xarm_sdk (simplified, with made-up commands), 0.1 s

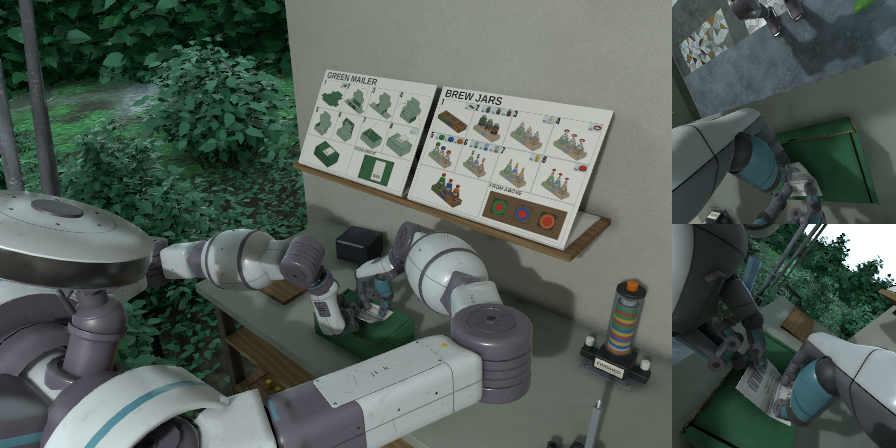R 806 9 91, 0 0 -100, 5 100 0, 12, tips 21 35 153, 23 81 155, 9 54 93. L 733 17 108, 85 -4 -53, 50 38 78, 0, tips 21 -49 153, 25 -69 155, 9 -56 78. Camera -79 -652 918, 67 58 -46, 63 -77 -7
right.set_servo_cartesian([806.2, 9.4, 91.5, 179.9, 0.0, 176.9])
right.set_gripper_position(87)
right.move_thumb(20.6, 34.9, 153.2)
right.move_index(23.3, 80.8, 154.7)
right.move_middle(8.6, 54.1, 92.9)
left.set_servo_cartesian([733.1, 17.4, 108.3, 124.0, 19.9, 100.4])
left.set_gripper_position(0)
left.move_thumb(21.0, -49.2, 152.6)
left.move_index(24.9, -68.6, 154.6)
left.move_middle(8.8, -55.6, 78.1)

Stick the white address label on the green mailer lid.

right.set_servo_cartesian([806.3, 9.4, 82.5, 179.9, -0.1, 176.9])
right.set_gripper_position(86)
right.move_thumb(22.0, 35.5, 153.2)
right.move_index(23.2, 80.7, 154.8)
right.move_middle(8.5, 54.2, 92.7)
left.set_servo_cartesian([734.1, 17.1, 110.4, 124.0, 19.9, 100.4])
left.set_gripper_position(11)
left.move_thumb(21.0, -41.2, 152.6)
left.move_index(23.9, -76.6, 154.6)
left.move_middle(8.8, -53.6, 81.1)
